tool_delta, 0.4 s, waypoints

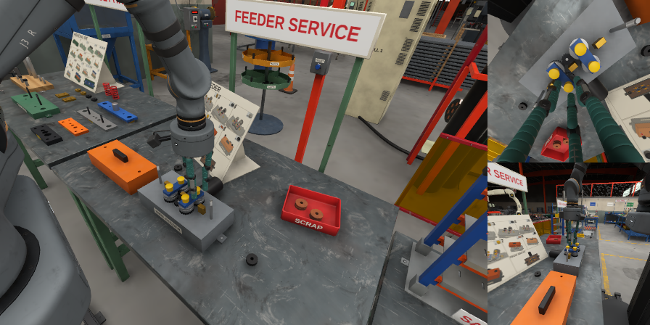R -101 453 478, 0 100 0, -80 0 60, 32. Base. Camera 1385, 4 60 80, 100 -7 0

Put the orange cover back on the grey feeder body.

R501506478500500502513 B500500500
